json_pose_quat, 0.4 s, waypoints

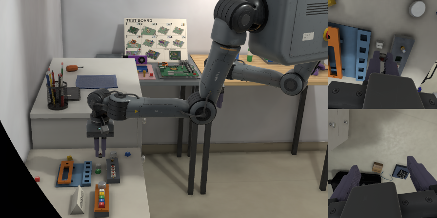R 462 -27 875, 0 0 -100, 0 -100 0, 94. L 296 600 865, 0 0 -100, -41 -91 -1, 13. Base. Camera -1063 1198 1641, 78 -50 -37, -52 -85 4
{"right": {"position": [0.462, -0.027, 0.875], "rotation": [0.000, 1.000, 0.000, 0.000], "gripper": 0.094}, "left": {"position": [0.296, 0.600, 0.865], "rotation": [0.002, -0.978, 0.211, -0.001], "gripper": 0.013}, "base": [0.000, 0.000, 0.000]}

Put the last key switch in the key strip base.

{"right": {"position": [0.463, -0.026, 0.875]}, "left": {"position": [0.262, 0.569, 0.857], "rotation": [-0.001, -0.979, 0.203, 0.000], "gripper": 0.000}}
